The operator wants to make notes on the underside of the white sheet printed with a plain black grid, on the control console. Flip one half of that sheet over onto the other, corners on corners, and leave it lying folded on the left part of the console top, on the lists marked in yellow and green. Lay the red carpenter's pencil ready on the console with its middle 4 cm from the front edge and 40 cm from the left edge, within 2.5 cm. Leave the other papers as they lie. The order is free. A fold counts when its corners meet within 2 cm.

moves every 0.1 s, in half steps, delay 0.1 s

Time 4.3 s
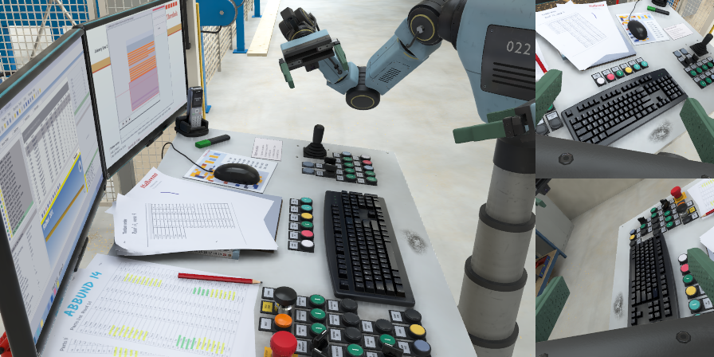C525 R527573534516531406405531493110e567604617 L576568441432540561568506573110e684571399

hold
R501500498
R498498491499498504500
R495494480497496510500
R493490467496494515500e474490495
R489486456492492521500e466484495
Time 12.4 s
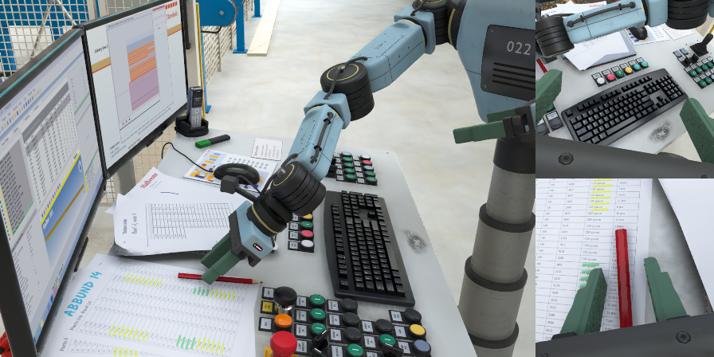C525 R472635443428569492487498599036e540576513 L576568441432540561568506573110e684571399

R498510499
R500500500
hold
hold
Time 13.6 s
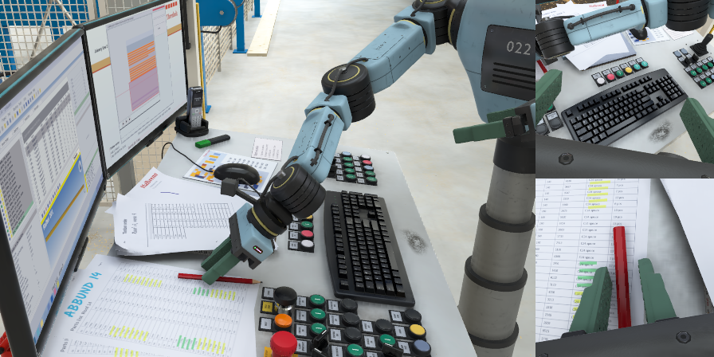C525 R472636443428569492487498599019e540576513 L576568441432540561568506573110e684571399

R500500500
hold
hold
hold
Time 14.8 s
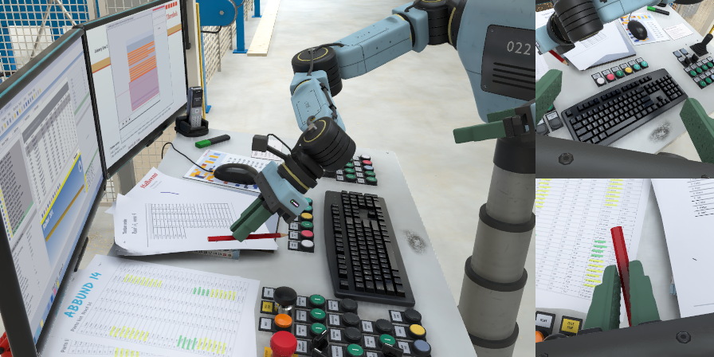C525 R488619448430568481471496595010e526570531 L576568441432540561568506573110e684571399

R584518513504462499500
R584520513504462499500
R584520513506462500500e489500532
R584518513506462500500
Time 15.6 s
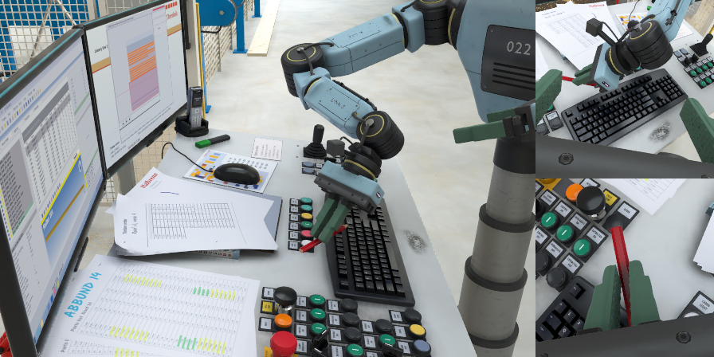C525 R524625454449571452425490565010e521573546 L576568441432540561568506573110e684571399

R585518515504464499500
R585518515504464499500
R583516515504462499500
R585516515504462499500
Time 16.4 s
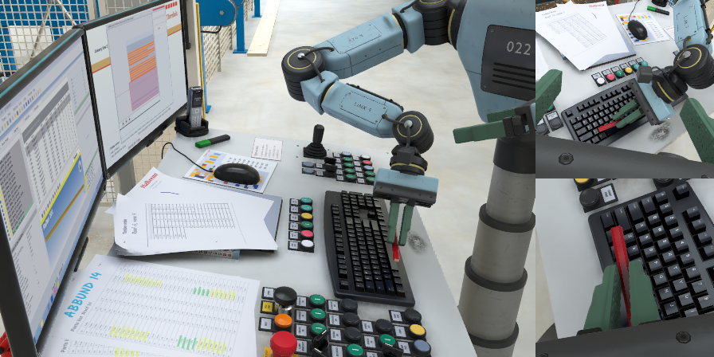C525 R560633461480575437402487516010e521575549 L576568441432540561568506573110e684571399

R550532528502484499500
R538534529502490501500
R527534530
R523536531
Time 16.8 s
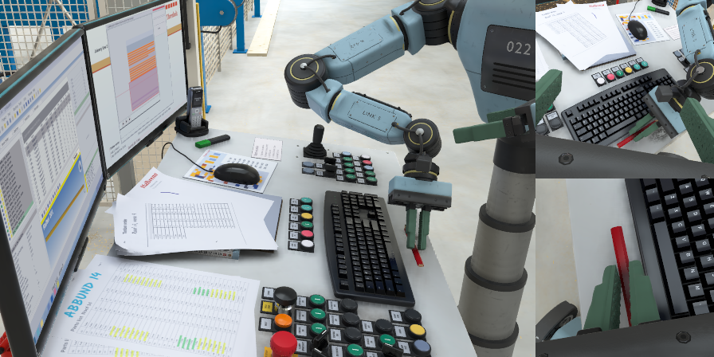C525 R571641468487576437401487505010e523581551 L576568441432540561568506573110e684571399

R519534528
R516528523
R509516513
hold
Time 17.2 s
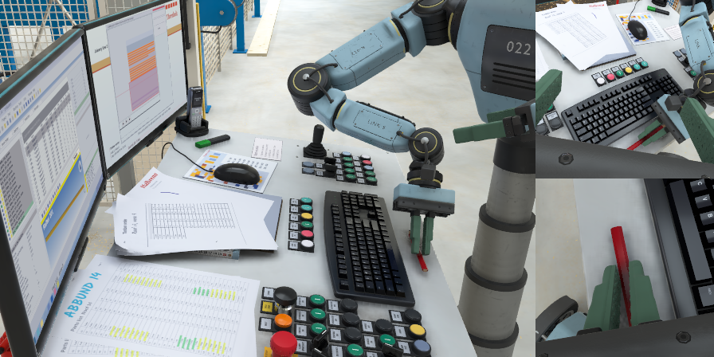C525 R574646473487576437401487506010e525585553 L576568441432540561568506573110e684571399

hold
R500500500
hold
R500504500
R500510500
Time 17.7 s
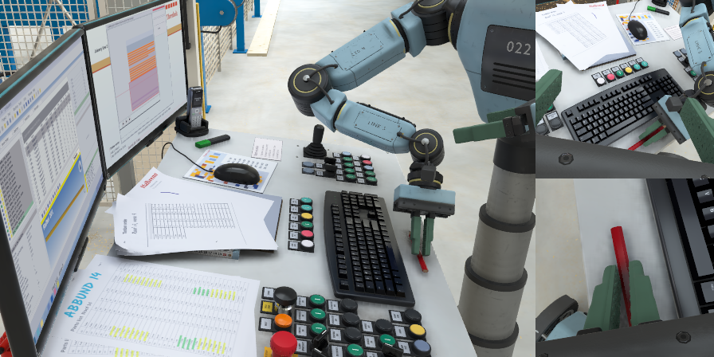C525 R574647473487576437401487506010e525586553 L576568441432540561568506573110e684571399

R498512499
R498512499
R500500500
hold
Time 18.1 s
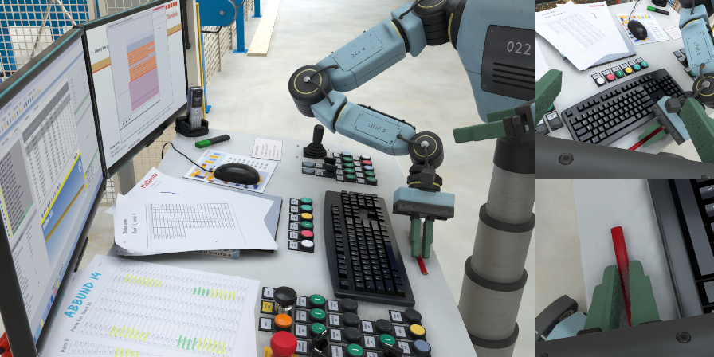C525 R574648473487576436401487506010e525587553 L576568441432540561568506573110e684571399

hold
hold
hold
hold
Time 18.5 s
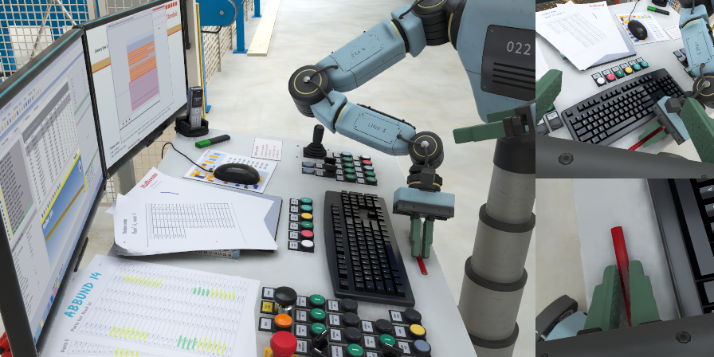C525 R574648473487576437401487506010e525587553 L576568441432540561568506573110e684571399

hold
R500500500500500500520
hold
hold
hold
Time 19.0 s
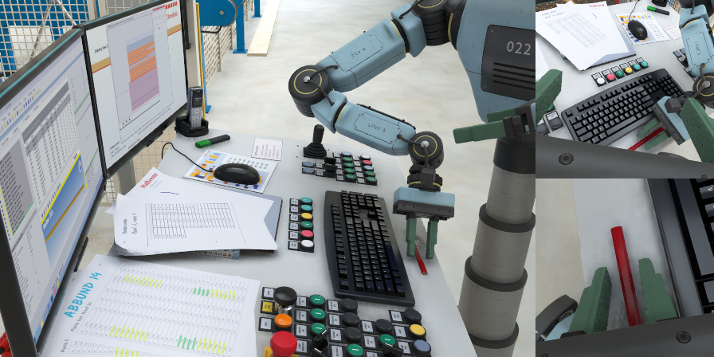C525 R574648473487576437401487506030e525587553 L576568441432540561568506573110e684571399

hold
hold
R500480492
R497458481
R479442471
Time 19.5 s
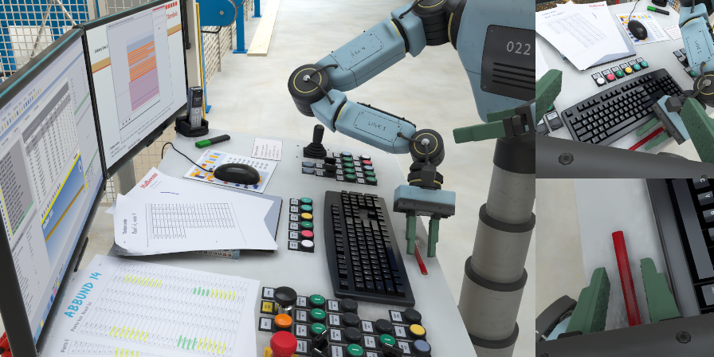C525 R574644471487576437401487506030e524585551 L576568441432540561568506573110e684571399

R459432470
R437430479498506499500
R422434489498512499500
R410452510496520501500
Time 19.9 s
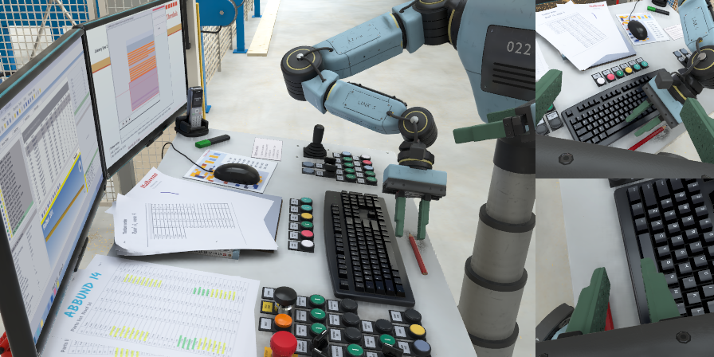C525 R562630467484576437401488510030e519573554 L576568441432540561568506573110e684571399

R400470530493526502497
R397482544493530502500
R395486548494532500500
R400486547494534500500
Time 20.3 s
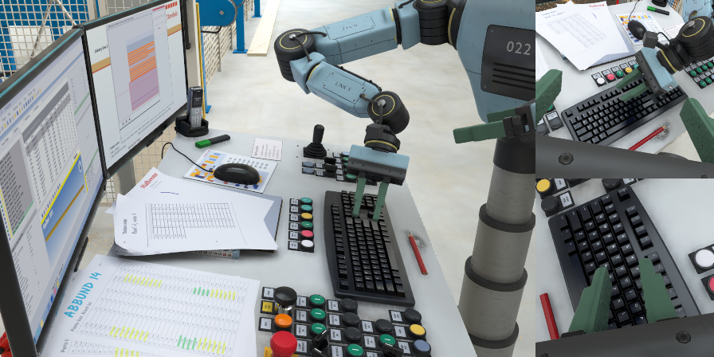C525 R543625473472573438405487528027e517569566 L576568441432540561568506573110e684571399

R397488548493534502500
R397488548493532502500
R399486549493532502497
R399486549491532502500
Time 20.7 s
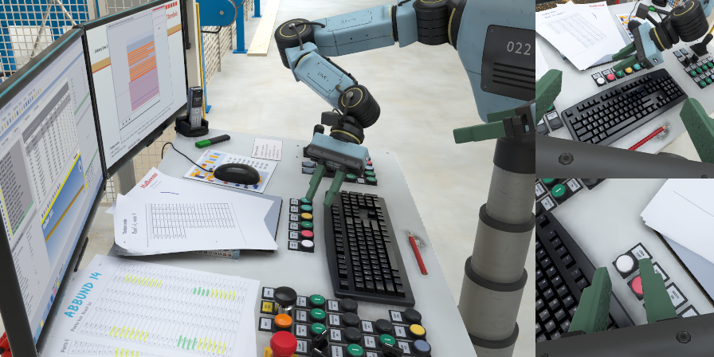C525 R521622484457570443415489551027e518565581 L576568441432540561568506573110e684571399

R397486548491534502500
R397486550494534500500
R399486551494532500500
R399486551493532502500
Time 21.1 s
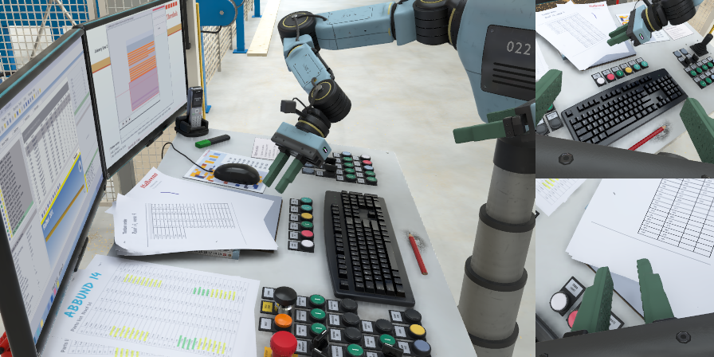C525 R496619496442566453432492573024e521561593 L576568441432540561568506573110e684571399

R401488549493532502497
R405496542494528500500
R409504535496522501500
R420514526498514501500e497496495
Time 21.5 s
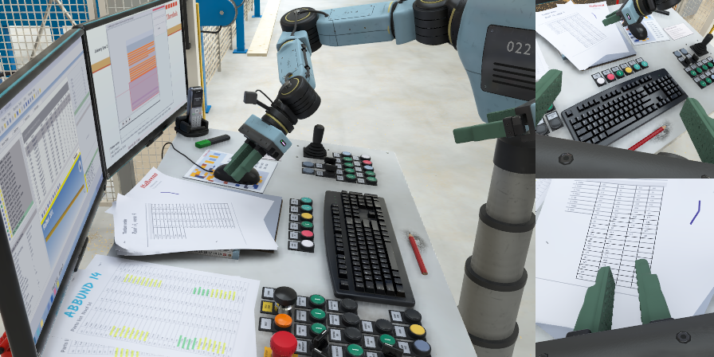C525 R475618505432564463448495586021e522560596 L576568441432540561568506573110e684571399

R431524516499508502500
R435530509499504502500
R441534504500502500500
R449530503
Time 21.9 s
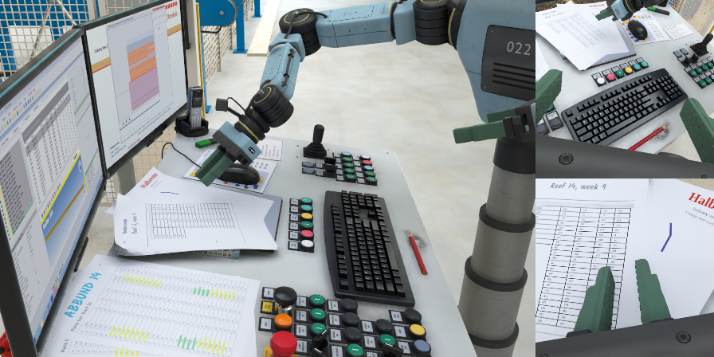C525 R461624508431563465452495588021e520562593 L576568441432540561568506573110e684571399

R462522502
R481512501
R496504501
hold
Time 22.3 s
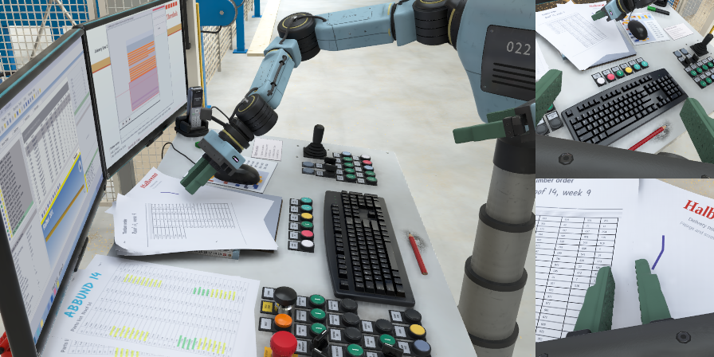C525 R456627508431563465452495588021e520563591 L576568441432540561568506573110e684571399

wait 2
R498504501
R496508505
R496510505
R496510505
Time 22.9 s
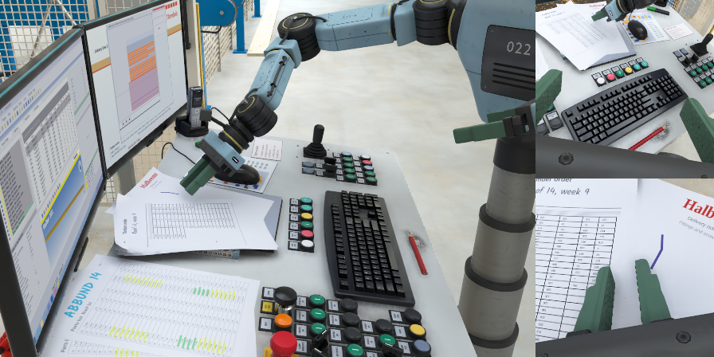C525 R456628508431563465452495588021e520563591 L576568441432540561568506573110e684572399

R497510503
R498510501
R498512499
R499512498
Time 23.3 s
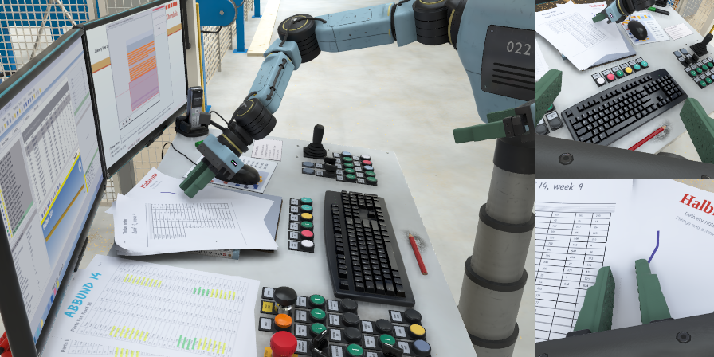C525 R455630509431563465452495588021e520564591 L576568441432540561568506573110e684572399

R498512499
R500500500
hold
hold
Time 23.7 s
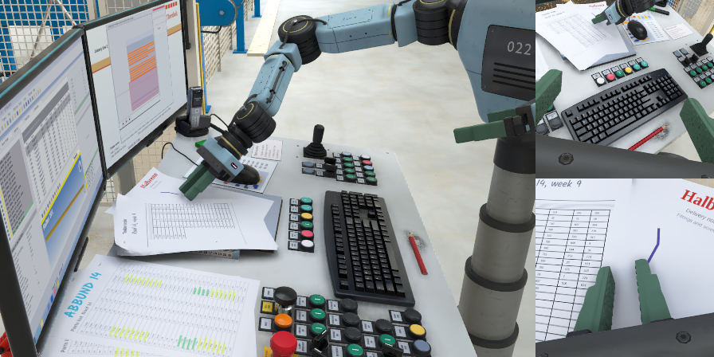C525 R455631509431563465452495588021e520565590 L576568441432540561568506573110e684572399

hold
hold
hold
hold
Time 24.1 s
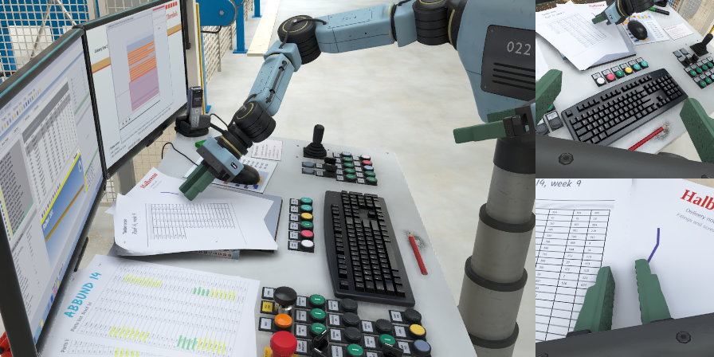C525 R455631509431563465452495588021e520565590 L576568441432540561568506573110e684572399

R500504500
R500508500
hold
hold
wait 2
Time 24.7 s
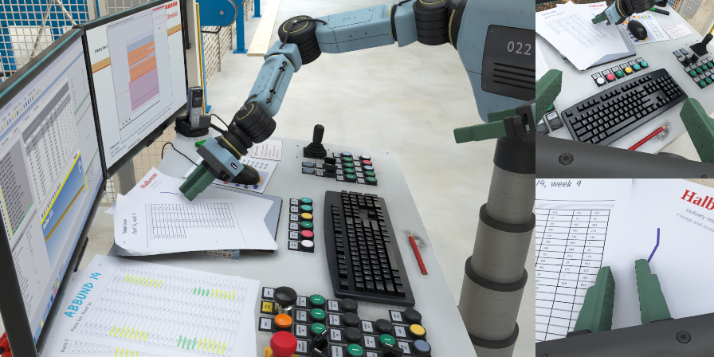C525 R455631509430563465452495588021e520565590 L576568441432540561568506573110e684572399

hold
R500510500
R498512499
R501512498501500498511
R502514494
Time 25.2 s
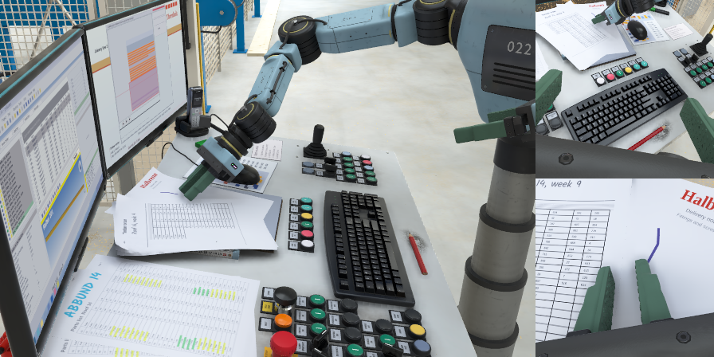C525 R455631509430562465452495588021e520565590 L576568441432540561568506573110e684572399

R505514491501500498520
R504514493
R504514495502502499510
R505516489
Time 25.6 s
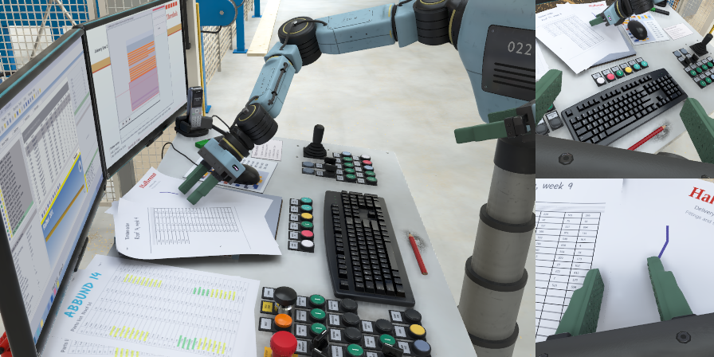C525 R456631507430562465452495588049e520566588 L576568441432540561568506573110e684572399

R502514494
hold
hold
R501516498
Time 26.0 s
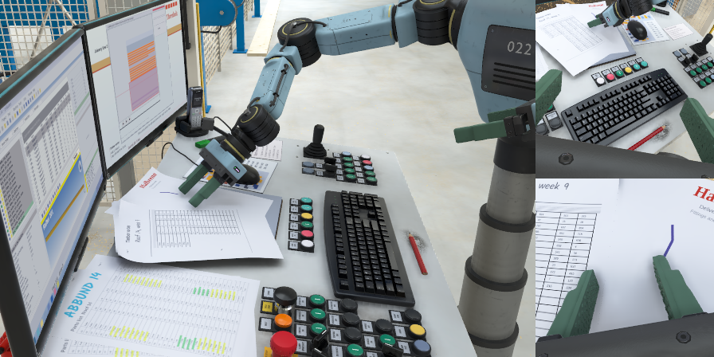C525 R456631506429562466453495588052e520566588 L576568441431540561568506573110e684572399

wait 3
R504514495501498496515
R507516490
R509516484501500498527
R505516489
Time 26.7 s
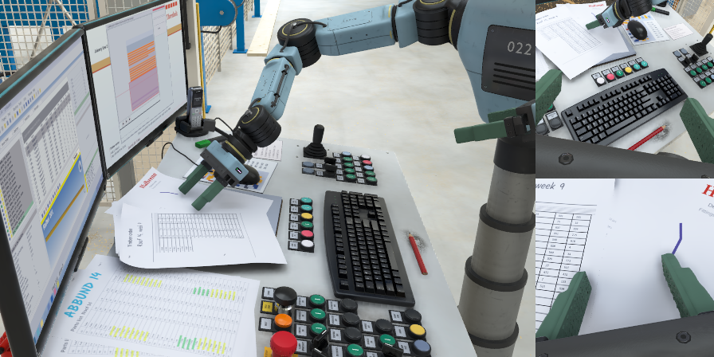C525 R458632503430562465452494588080e519566586 L576568441431539561568506573110e684572399

R504514493501500496516
R508516488501500496500
R505516489501502498516
R508516486
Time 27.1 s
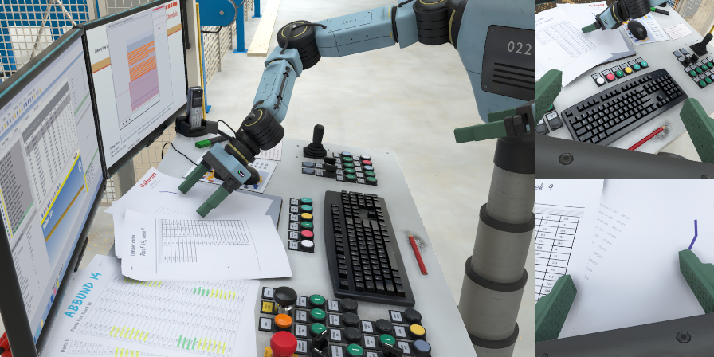C525 R459632501429562466452494588102e519567585 L576568441432540561568506573110e684572399

R504516493501500496500
hold
hold
hold
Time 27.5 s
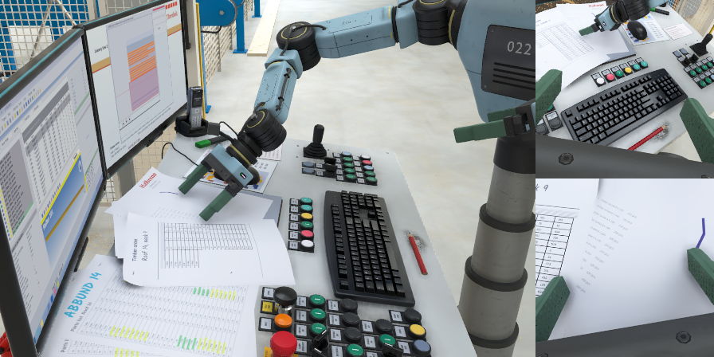C525 R460632500429562466452494588110e519567583 L576568441432540561568506573110e684572399

hold
hold
R507488498
R516474494503498497492
R529466485514490502500
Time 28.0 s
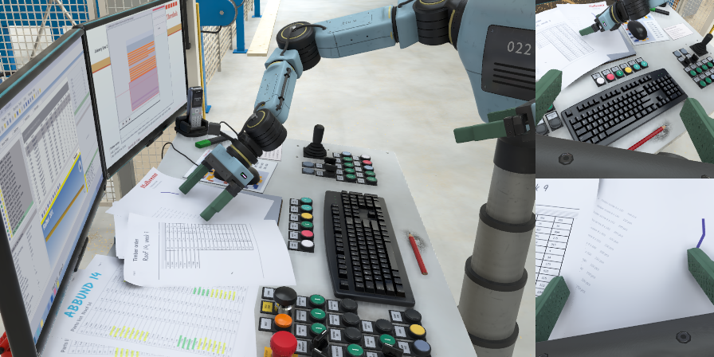C525 R461632499430563466452494588110e519567584 L576568441432540561568506573110e684572399

R550474477528482506488
R562478463537476510500
R566486458543470510489
R568492457545468510500
